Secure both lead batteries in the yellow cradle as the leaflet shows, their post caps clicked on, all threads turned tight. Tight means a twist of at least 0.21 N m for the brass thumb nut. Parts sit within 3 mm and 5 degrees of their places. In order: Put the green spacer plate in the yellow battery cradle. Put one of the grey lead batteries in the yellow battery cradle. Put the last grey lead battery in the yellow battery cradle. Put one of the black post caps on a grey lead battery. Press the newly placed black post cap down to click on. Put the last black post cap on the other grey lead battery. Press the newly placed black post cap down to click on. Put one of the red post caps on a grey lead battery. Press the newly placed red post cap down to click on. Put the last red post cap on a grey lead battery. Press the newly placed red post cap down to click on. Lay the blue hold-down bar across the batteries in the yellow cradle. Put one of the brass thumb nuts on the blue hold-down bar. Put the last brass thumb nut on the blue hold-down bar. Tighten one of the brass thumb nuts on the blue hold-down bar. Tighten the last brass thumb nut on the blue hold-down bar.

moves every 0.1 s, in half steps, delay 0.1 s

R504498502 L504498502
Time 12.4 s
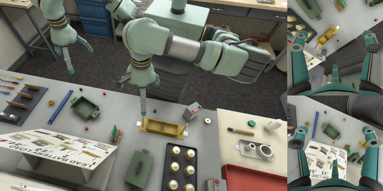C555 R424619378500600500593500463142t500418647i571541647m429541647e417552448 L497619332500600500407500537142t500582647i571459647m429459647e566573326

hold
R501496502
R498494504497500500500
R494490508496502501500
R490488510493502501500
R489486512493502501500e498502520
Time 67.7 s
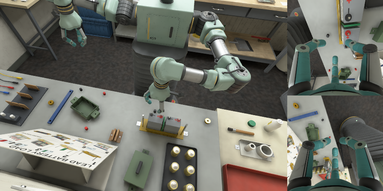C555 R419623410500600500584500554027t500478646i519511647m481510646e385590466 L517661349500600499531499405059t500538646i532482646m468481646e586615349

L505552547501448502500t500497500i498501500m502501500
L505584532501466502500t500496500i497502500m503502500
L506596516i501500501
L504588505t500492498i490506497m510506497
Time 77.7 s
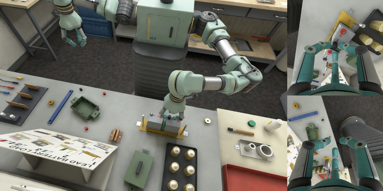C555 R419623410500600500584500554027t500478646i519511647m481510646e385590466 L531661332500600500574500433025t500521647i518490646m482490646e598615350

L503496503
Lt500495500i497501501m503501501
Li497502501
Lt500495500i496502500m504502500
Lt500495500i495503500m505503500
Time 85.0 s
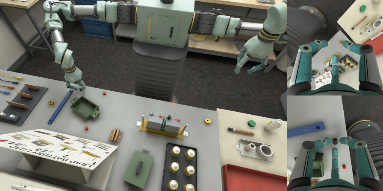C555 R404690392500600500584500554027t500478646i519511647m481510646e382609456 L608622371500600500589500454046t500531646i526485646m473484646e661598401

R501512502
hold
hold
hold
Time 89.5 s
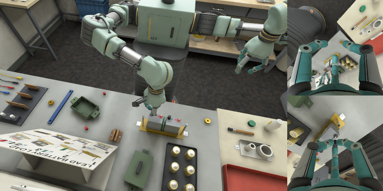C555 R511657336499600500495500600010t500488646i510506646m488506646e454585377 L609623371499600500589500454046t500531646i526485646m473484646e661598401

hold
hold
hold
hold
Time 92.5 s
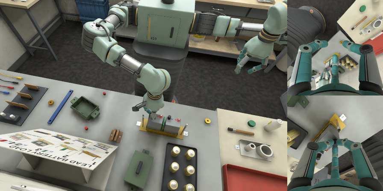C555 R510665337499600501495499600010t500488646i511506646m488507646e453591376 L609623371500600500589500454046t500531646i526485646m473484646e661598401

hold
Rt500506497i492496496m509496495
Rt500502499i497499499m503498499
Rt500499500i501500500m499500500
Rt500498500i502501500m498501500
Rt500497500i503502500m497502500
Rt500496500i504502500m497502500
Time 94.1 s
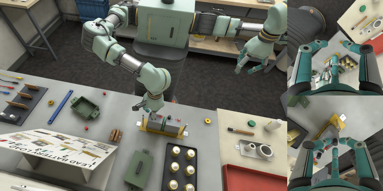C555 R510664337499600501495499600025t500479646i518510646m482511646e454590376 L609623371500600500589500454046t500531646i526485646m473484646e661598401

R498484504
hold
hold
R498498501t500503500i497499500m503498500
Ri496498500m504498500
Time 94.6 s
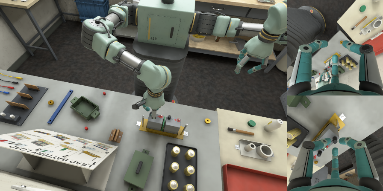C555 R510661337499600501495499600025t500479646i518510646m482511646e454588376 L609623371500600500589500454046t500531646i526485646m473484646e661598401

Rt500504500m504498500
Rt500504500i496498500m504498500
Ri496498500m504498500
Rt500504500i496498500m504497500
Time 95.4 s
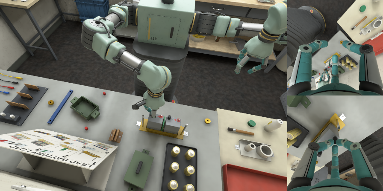C555 R510661337499600501495499600006t500489647i509505647m491505647e454589376 L609623371500600500589500454046t500531646i526485646m473484646e661598401

Rt500505500i496497500m505498500
Rt500505500i496498500m504498500
Rt500503499i495498498m504497498
Rt500505497i493496496m507496496
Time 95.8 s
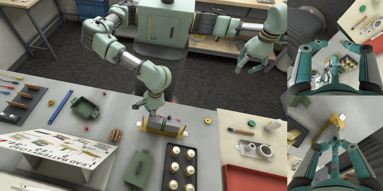C555 R510661337499600501495499600000t500492647i506504648m494504648e454589376 L609623371500600500589500454046t500531646i526485646m473484646e661598401

Rt500506497i493496496
hold
Rt500505498
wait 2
R498504504
R498510504
R498516504
R498522501
R498526501
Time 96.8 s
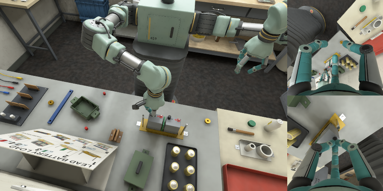C555 R510662337499600500495500600000t500493647i506503647m494504648e454589376 L609623371500600500589500454046t500531646i526485646m473484646e661598401

R500530500
R500530500t500507496i490494495m510494494
R498530501t500508496i488493493m512493493
Rt500509496i486492493m513492493
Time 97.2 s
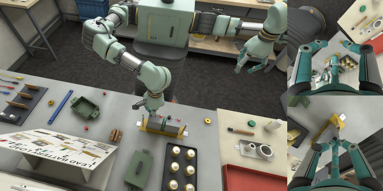C555 R511663337499600500495500600000t500493647i507504647m493505647e454590376 L609622371500600500589500454046t500531646i526485646m473484646e661598401

Rt500510495i485492492m514491492
Rt500511494i484491491m515491491
R498530501t500512494i483490490m516490490
Rt500513493i482490489m517489489
Ri481489488m518489488
Rt500514492i480488487m519488487
R498526501
R498504501t500510494i485491491m514491491
R493480501t500503498i494497496m505496496
R473460499t500493500i504502499m495502499
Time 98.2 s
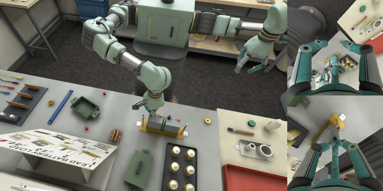C555 R510663337499600501495499600000t500493647i507504647m493504647e454589376 L609623371500600500589500454046t500531646i526485646m473484646e661599401

R446448498499500498500t500496500i503501499m497501499
R413472499t500491500i508505500m492505500
R391502496t500497500i504502501m496502501
R378528494t500492500i508505500m493505500
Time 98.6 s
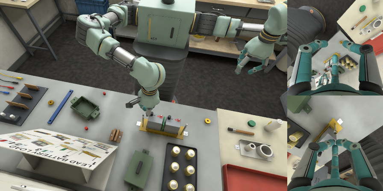C555 R500657336500600500495500600011t500486647i511506646m488507646e443586380 L609623371499600500589500454046t500531646i526485646m473484646e661598401

R379534491t500497500i503502500m497502500
R379536488t500493500i506503500m494503500
R382532488t500496500m496502500
R379532491
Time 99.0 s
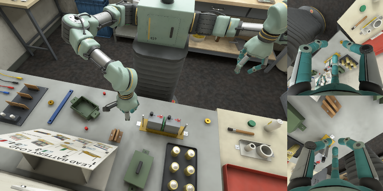C555 R480662334500600501495499600021t500481647i516509646m484509646e432589384 L608623371500600500589500454046t500531646i526485646m473484646e661598401

R380532493
R379534491
R380534490
R379534491
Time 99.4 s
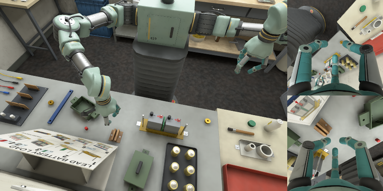C555 R458669331500600501495499600028t500478647i519511647m481511646e421593390 L609623371500600500589500454046t500531646i526485646m473484646e661599401

R381534491
R386536493
R397540494
R429542496
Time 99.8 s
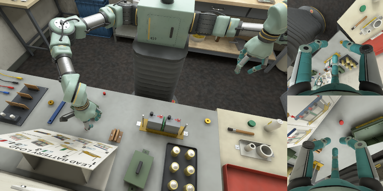C555 R436676329500600501495499600028t500478647i519511647m481511646e414599394 L609623371500600500589500454046t500531646i526485646m473484646e661599401

R462542498
R487528500
R497512503
hold
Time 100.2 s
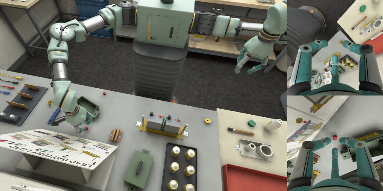C555 R426684328500600501495499600028t500478647i519511647m481511646e413605394 L608623371500600500589500454046t500531646i526485646m473484646e661599401

hold
hold
hold
hold
R501506502
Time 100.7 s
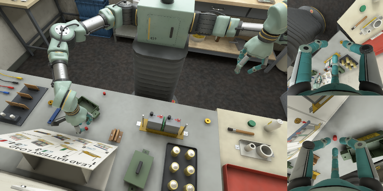C555 R426684328500600500495500600028t500478647i519511647m481511646e413605395 L608623371500600500589500454046t500531646i526485646m473484646e661599401

R503516503499500498500
R503526503
R501528504
R500526503
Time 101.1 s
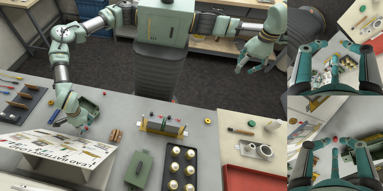C555 R426688328500600500495500600028t500478647i519511647m481511646e413607394 L609623371500600500589500454046t500531646i526485646m473484646e661599401

R500520503
R500516503
R500510503
hold
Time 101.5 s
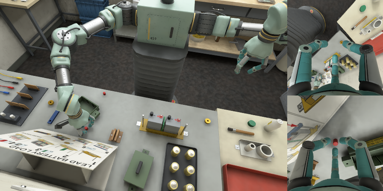C555 R427692328500600500495500600028t500478647i519511647m481511646e413609394 L608623371500600500589500454046t500531646i526485646m473484646e661599401

hold
hold
Rt500505500i495498500m504498500
hold
Rt500505500i495498500m504498500
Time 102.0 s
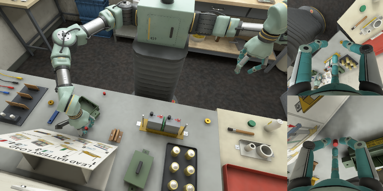C555 R427692328500600500495500600024t500480647i517510647m482510647e413610394 L608623371500600500589500454046t500531646i526485646m473484646e661599401

Rt500505500i495497500m504498500
Rt500505500i495497500m504498500
Rt500505500i495497500m504498500
Rt500505500i495497500m504497500
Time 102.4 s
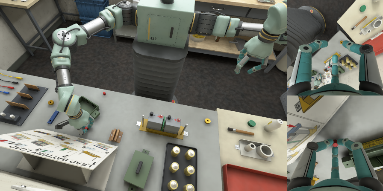C555 R427692328500600500495500600012t500487647i512507647m487508647e413610394 L608623371500600500589500454046t500531646i526485646m473484646e661599401

Rt500503498i495497497m504497498
Rt500508495i489493492m511494493
Rt500512492i484490488m517491489
Rt500513493
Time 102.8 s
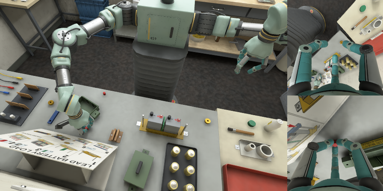C555 R426692328500600500495500600010t500487646i510506646m488507646e413610394 L609623371500600500589500454046t500531646i526485646m473484646e661599401

Ri485492491
R500498503
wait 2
R500472503
R500444503
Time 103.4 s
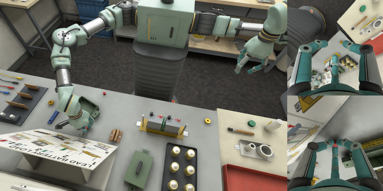C555 R427692328500600500495500600009t500488646i510506646m488507646e413610394 L608623371500600500589500454046t500531646i526485646m473484646e661599401

R505418503
R513412503
R523408502500502500500
R534410503
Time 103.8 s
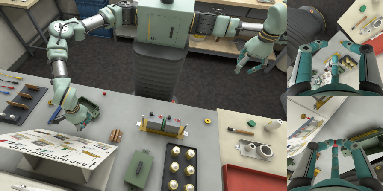C555 R428676328500600500495500600009t500488646i510506646m488507646e412600395 L608623371500600500589500454046t500531646i526485646m473484646e661599401

R549414503500504500500
R565420504500504500500
R582432502500506500500
R595444502500506500500
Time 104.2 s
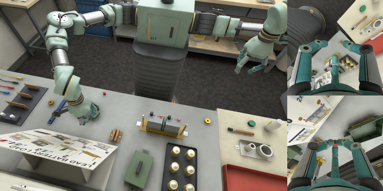C555 R440661328500600500498500600009t500488646i510506646m488507646e416591394 L608623371500600500589500454046t500531646i526485646m473484646e661599401

R608462505500508500500
R615472504500508500500
R620484505500508500500
R623488502500508500500
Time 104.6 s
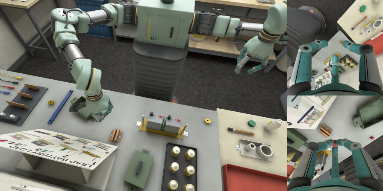C555 R458656328500600500502500600009t500488646i510506646m488507646e422587391 L609623371500600500589500454046t500531646i526485646m473484646e661599401

R625492504502508499500
R625494504500508497500
R625494504499508498500
R623492505499508498500
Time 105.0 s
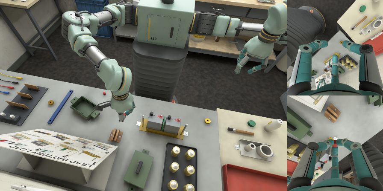C555 R485655329500600500508500600009t500488646i510506646m488507646e439586382 L609623371500600500589500454046t500531646i526485646m473484646e661599401

R624492506500508500500m516490490
R623492505500508500500
R625492504500508500500
R625492504499508498500
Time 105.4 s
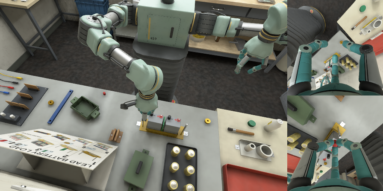C555 R505654329499600500513500599009t500488646i510506646m488507646e451586378 L609623371500600500589500454046t500531646i526485646m473484646e661598401

R625492504499508498500
R623492505499508498500
R619496506500508500500
R608502505500508500500
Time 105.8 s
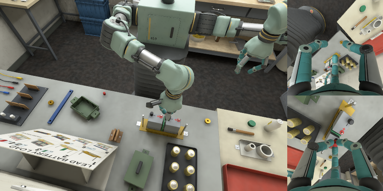C555 R529653329500600500518500598009t500488646i510506646m488507646e472587375 L609623371500600500589500454046t500531646i526485646m473484646e661598401

R576518505
R539530504
R510526502
hold
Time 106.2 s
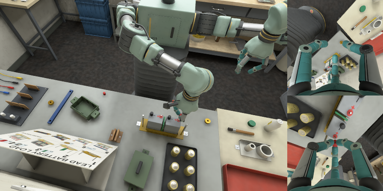C555 R542657330499600500521500598009t500488646i510506646m488507646e487590375 L609623371499600500589500454046t500531646i526485646m473484646e661598401

hold
hold
hold
hold
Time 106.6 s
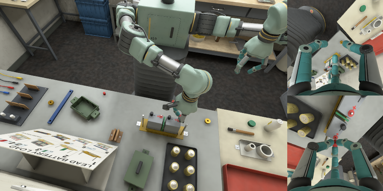C555 R542658330500600500521500598009t500488646i510506646m488507646e487592374 L609623371500600500589500454046t500531646i526485646m473484646e661598401

R498498504
hold
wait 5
R498504504
R498510504
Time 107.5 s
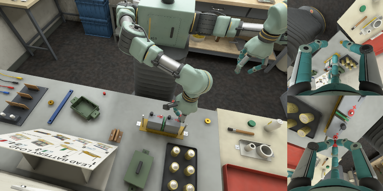C555 R542658330500600500521500598009t500488646i510506646m488507646e487592374 L609623371500600500589500454046t500531646i526485646m473484646e661598401

R498518507
R498522504
R498520504
R498516504
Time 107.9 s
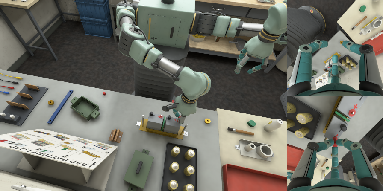C555 R542662330500600500521500598009t500488646i510506646m488507646e487594374 L609623371500600500589500454046t500531646i526485646m473484646e661598401

R498512504i485493492m517491489
R498510504
R497508503
R498506504
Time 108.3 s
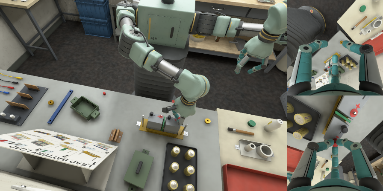C555 R542665330500600500521500598009t500488646i510506646m488507646e487596373 L609623371500600500589500454046t500531646i526485646m473484646e661598401

Rt499509496i487494493m514492492
R498500504t500508496i489495494m512493493
hold
Rt500510495i487494493m514492492
Rt500511494i485493491m516491490
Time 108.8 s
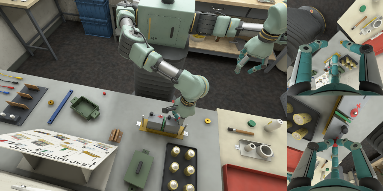C555 R542665330500600500521500598009t500488646i510506646m488507646e487596373 L609623371500600500589500454046t500531646i526485646m473484646e661598401

Rt500509496i488494494m513493493
Rt500503499i496498498m504498498
Rt500499500i501500500m499500500
Rt500498500i502501500m498501500
Rt500497500i503502500m497502500
Rt500496500i504502500m497502500
